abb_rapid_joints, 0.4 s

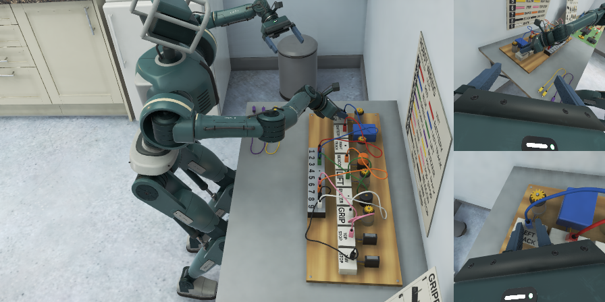R joints 85 -2 -107 71 -135 45 -110, 592 145 63, 64 36 -68, 49 -87 0, 25. L joints -44 68 54 110 -46 64 -61, 391 377 225, 53 -76 -39, -82 -57 0, 110. Torso joints 310. Base. Camera 474 -1379 1293, -16 72 -67, 99 12 -11
T_ROB_R: MoveAbsJ [85.2,-2.2,-106.8,70.8,-135.5,45.4,-110.0], vmax, fine, tool0;
T_ROB_R: g_MoveTo 25.1;
T_ROB_L: MoveAbsJ [-43.8,67.9,54.4,109.8,-46.5,63.7,-60.8], vmax, fine, tool0;
T_ROB_L: g_MoveTo 110.0;
Set_torso [309.5];
Set_base [0.0,0.0,0.0];

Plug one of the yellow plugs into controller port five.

T_ROB_R: MoveAbsJ [86.3,-0.9,-106.5,73.6,-135.5,46.8,-109.2], vmax, fine, tool0;
T_ROB_R: g_MoveTo 23.0;
